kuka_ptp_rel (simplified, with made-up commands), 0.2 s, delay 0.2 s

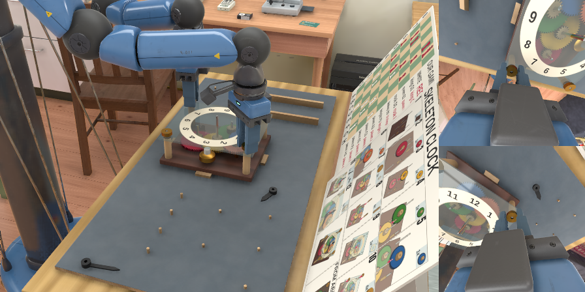R joints -11 32 62 0 -95 -34, 607 -121 102, 0 0 -100, 72 -70 0, 23. L joints -26 5 102 1 -107 34, 418 33 101, 0 0 -100, 14 -99 0, 24. Torso joints 818. Base. Camera 822 -964 685, -26 79 -56, 95 31 0

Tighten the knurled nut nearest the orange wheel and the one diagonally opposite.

R: PTP_REL {A1 -0.03, A2 0.00, A3 -0.03, A4 -0.06, A5 0.06, A6 22.18}
R: GRIP(0.0)
L: PTP_REL {A1 -0.11, A2 0.10, A3 -0.15, A4 -0.28, A5 -0.30, A6 -22.60}
L: GRIP(0.0)
